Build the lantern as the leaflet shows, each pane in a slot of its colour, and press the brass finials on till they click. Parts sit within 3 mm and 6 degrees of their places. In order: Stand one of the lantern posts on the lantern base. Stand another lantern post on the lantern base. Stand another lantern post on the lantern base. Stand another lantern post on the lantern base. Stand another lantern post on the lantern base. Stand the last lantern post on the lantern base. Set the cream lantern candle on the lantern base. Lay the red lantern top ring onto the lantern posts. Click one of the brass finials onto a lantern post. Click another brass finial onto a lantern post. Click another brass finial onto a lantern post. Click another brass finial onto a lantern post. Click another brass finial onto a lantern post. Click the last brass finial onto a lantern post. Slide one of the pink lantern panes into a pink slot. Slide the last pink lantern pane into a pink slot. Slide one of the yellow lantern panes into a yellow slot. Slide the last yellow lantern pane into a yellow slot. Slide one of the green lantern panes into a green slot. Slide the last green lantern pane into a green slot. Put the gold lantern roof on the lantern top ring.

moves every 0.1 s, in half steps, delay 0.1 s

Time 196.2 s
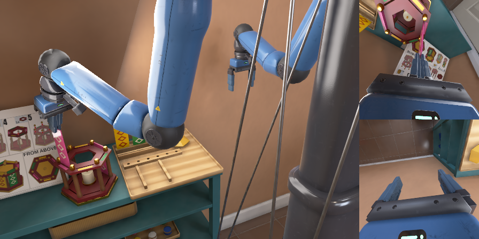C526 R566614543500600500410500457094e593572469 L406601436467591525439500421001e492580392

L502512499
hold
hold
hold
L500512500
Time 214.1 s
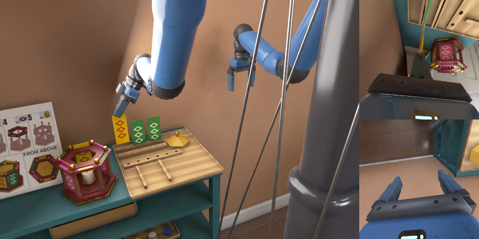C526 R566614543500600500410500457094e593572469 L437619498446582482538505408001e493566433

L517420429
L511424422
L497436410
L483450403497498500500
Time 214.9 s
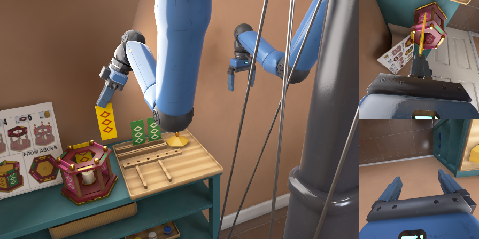C526 R566614543500600500410500457094e593572469 L434594460446582481538503408001e498578408

L456488399
L459494405496500501500
L465500422496500501500
L473508442
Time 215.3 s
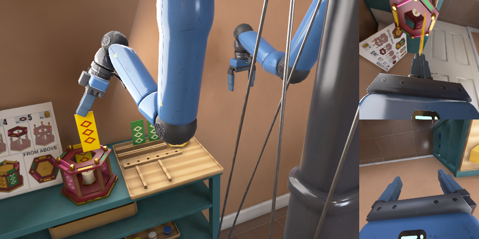C526 R566614543500600500410500457094e593572469 L425591439447582479538501408001e500580397

L484514464
L492516481
L497514493
L499508498
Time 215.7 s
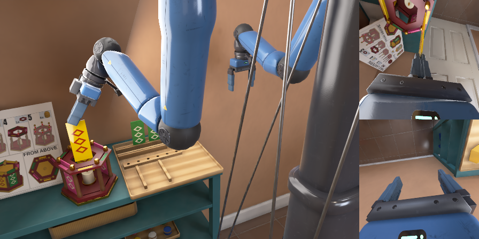C526 R566614543500600500410500457094e593572469 L422594432447582478539500408001e502581392

L502504499
hold
hold
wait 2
L500508500
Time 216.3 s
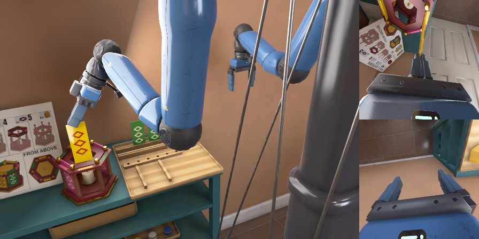C526 R566614543500600500410500457094e593572469 L422595432447582478539500408001e502581392

L499516498
L499522498
L499524498
L500524500
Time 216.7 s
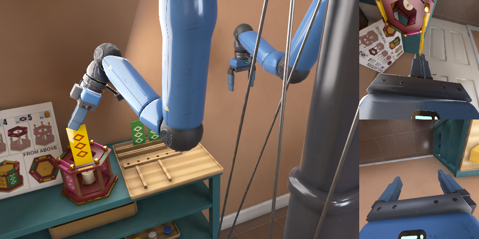C526 R566614543500600500410500457094e593572469 L422598432447582478539500408001e503581391

L500520500
hold
L500502500
hold
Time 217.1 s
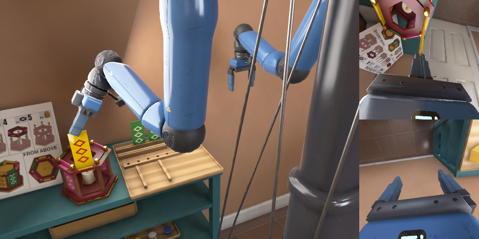C526 R566614543500600500410500457094e593572469 L421603432447582478539500408001e504581390

L502500499
L502502499
L500512500
L500526500
L500542500
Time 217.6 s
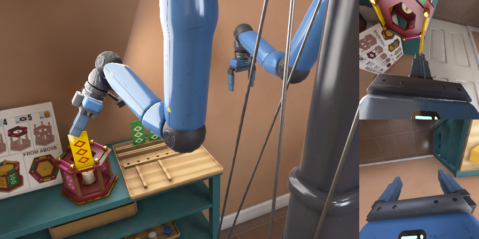C526 R566614543500600500410500457094e593572469 L422604432447582478539500408001e505581389

L500554500
L500560500500500500500
L500560500
L501558502
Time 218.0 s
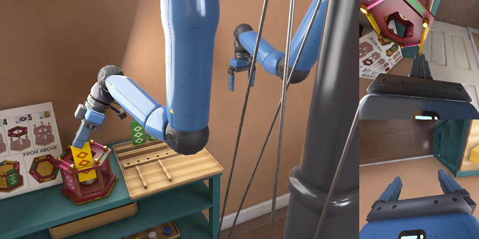C526 R566614543500600500410500457094e593572469 L421615432447582478539500408001e506581387

L501552502
L502538499500500500500
L502526499
L500520500
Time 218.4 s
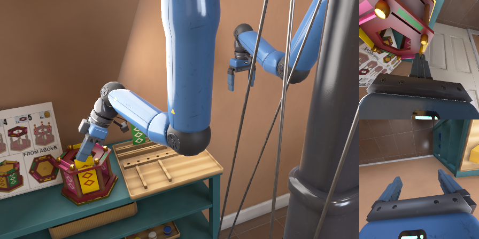C526 R566614543500600500410500457094e593572469 L422626432447582477539500408001e507581387

L500518500
hold
L500502500
hold
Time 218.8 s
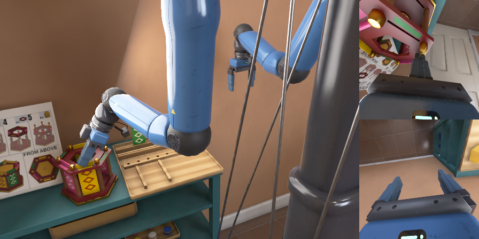C526 R566614543500600500410500457094e593572469 L422630432447582478539500408001e507581387

hold
L500500500500500500512
hold
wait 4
L500496500
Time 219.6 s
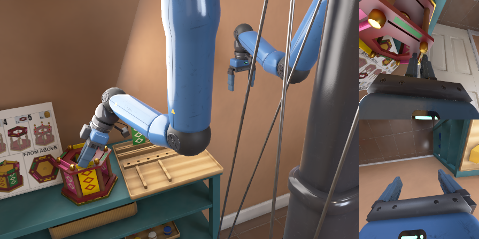C526 R566614543500600500410500457094e593572469 L422630432447582478539500408013e507581387

L500484500
L504472505
L513466528
L521466555502500499516
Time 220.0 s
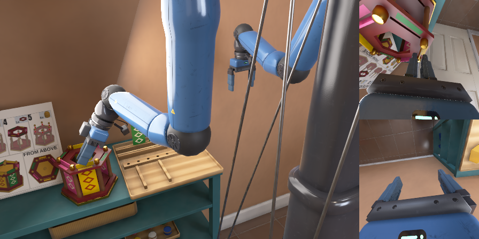C526 R566614543500600500410500457094e593572469 L422627432447582478539500408013e507581387

L529476577
L535490590500500497500
L538500595502500496500
L538502595
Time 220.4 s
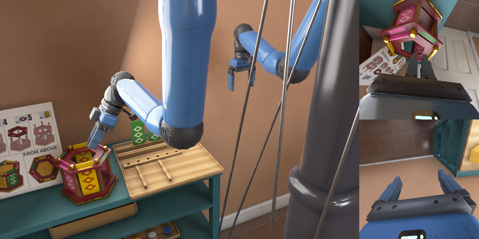C526 R566614543500600500410500457094e593572469 L428622448448582478539500408013e502581394

L537504593503502497500
L537506593505502496500
L539506592503500495500
L537504593502500496500
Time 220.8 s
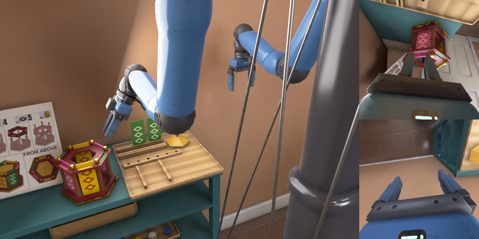C526 R566614543500600500410500457094e592572469 L436623469449584480538501408029e499578408

L537504593503500497500
L537506593503502497500
L536506589503502497500
L533504582503500497500
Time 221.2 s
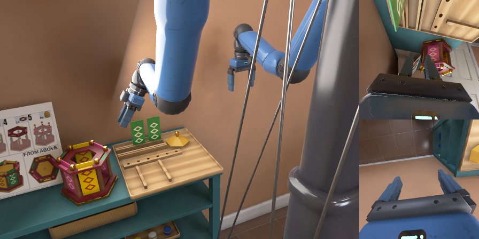C526 R566614543500600500410500457094e593572469 L445624490451585481538502408029e497571424

L526502564503500497500
L519500546
L512502531503500497500
L509500521
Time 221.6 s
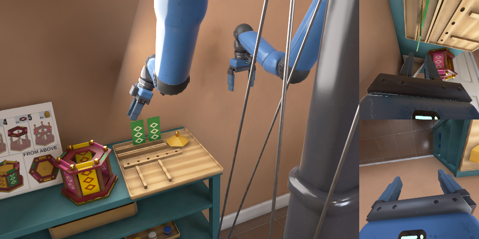C526 R566614543500600500410500457094e593572469 L450625504452586482538502408029e497563438

L504500512
L502502506
hold
hold
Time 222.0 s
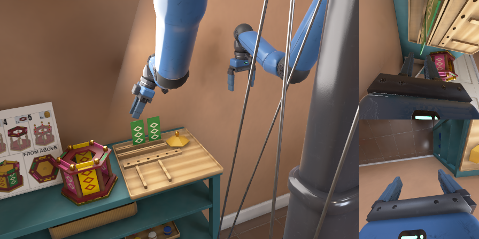C526 R566614543500600500410500457094e593572469 L452626508453586483538503408029e497561441

hold
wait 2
L500510497
L502522496503500500500
L503526497
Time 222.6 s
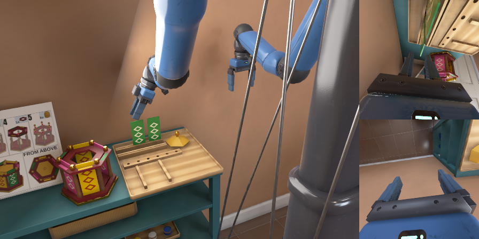C526 R566614543500600500410500457094e593572469 L452627507453587483538503408029e497561441

L502522499
L500514500
L500508500
hold
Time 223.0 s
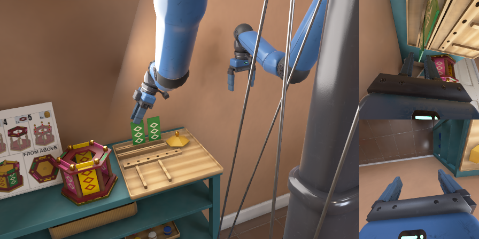C526 R566614543500600500410500457094e593572469 L452632507453587484538504408029e497561441

hold
L500500497501500502470
L500500497
L500500500
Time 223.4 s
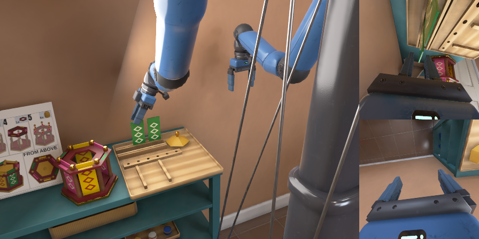C526 R566614543500600500410500457094e593572469 L452632507452586484538505408029e497561441

hold
hold
hold
hold
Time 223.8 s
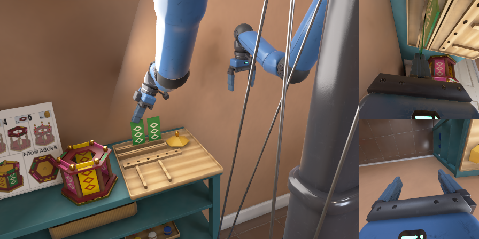C526 R566614543500600500410500457094e593572469 L452632507452586484538505408002e497561441

hold
L500484500
L502464499
L502446496
L504430489
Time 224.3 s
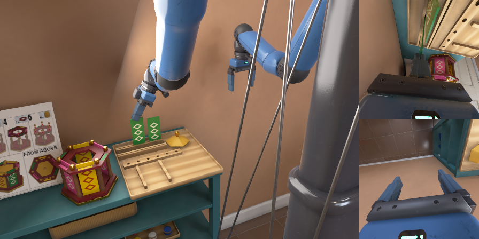C526 R566614543500600500410500457094e593572469 L452628507452586485538505408001e497562440

L508414478
L510408468500502500500
L504408461497510500500
L493418457497518500500
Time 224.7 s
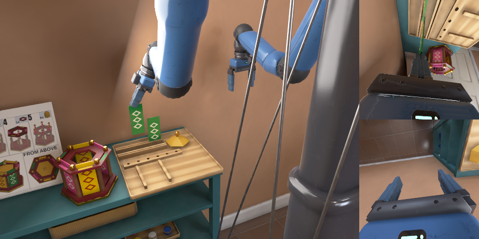C526 R566614543500600500410500457094e593572469 L454611503452587486537505407001e498567433

L480440457498526501500
L470462460498532501500
L465478467497536500500
L463488471498536501500
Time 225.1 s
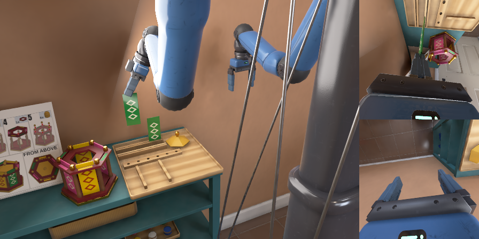C526 R566614543500600500410500457094e593572469 L450597494450587494519505402001e499572424

L465494472498536501500
L466496474498536501500
L467496475500536500500
L466494474500536500500
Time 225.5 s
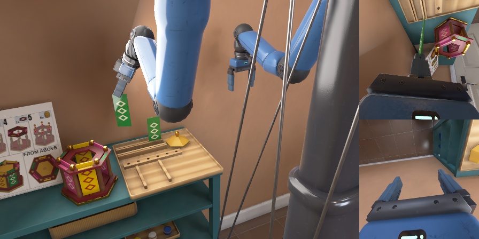C526 R566614543500600500410500457094e593572469 L442595488450587507491503400001e498576415

L466494474498536501500
L467494472498534501500
L467494472500534500500
L467496472500536500500
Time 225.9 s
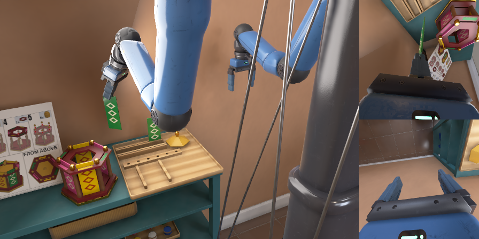C526 R566614543500600500410500457094e593572469 L435594482454586520465503406001e497578407

L469494474498536501500
L469494474498536501500
L467496472498536501500
L467494472500536500500
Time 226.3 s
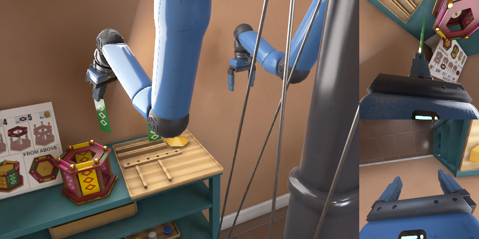C526 R566614543500600500410500457094e593572469 L428593476461587531440502420001e495579402

L469494471500536500500
L469494471498534501500
L469494471498534501500
L469494471498536501500
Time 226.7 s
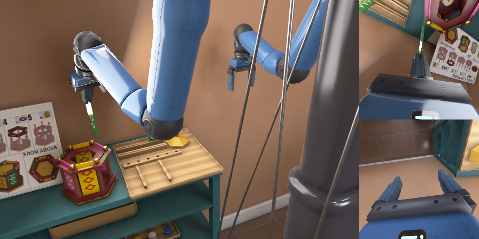C526 R566614543500600500410500457094e593572469 L421592470471587541421502439001e491578400

L470496473498536501500
L469494471500536500500
L469494471500536500500
L469494471498536501500
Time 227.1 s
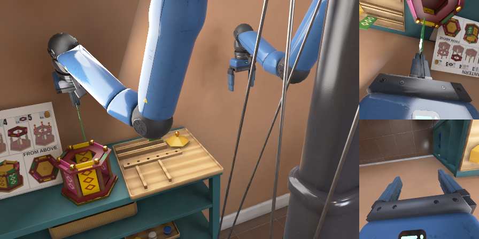C526 R566614543500600500410500457094e593572469 L414591464483587547407501463001e485577399

L470496470498536501500
L470498470500536500500
L470500470500534500500
L472504471498532501500
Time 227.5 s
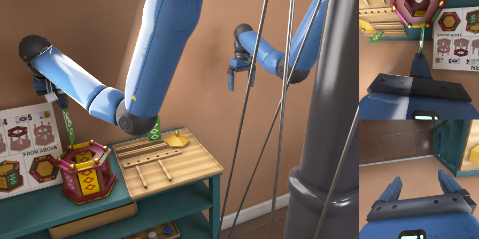C526 R566614543500600500410500457094e593572469 L407590457496587550401501490001e476574399

L478508476500526503500
L486514483501518502500
L491516489500512500500
L495518494
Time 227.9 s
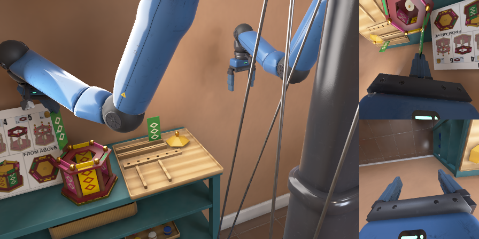C526 R566614543500600500410500457094e593572469 L402592453504587550400500508001e469571399

L497514497500502500500
L500508500
hold
hold
